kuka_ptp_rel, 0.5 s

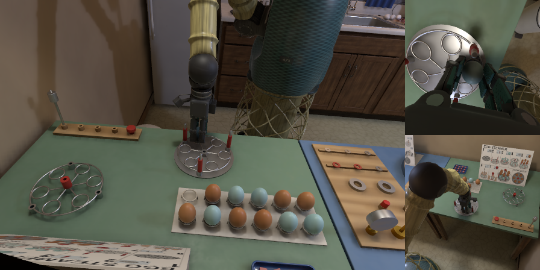R joints 139 11 12 111 -30 -33 102, 699 -198 49, 0 0 -100, -96 -26 0, 41. Torso joints 532. Base. Camera 1285 32 541, -73 -27 -62, -39 92 6

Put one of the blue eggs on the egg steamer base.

PTP_REL {A1 -0.48, A2 -0.16, A3 -0.22, A4 -0.03, A5 0.01, A6 0.56, A7 -0.07}
GRIP(38.8)
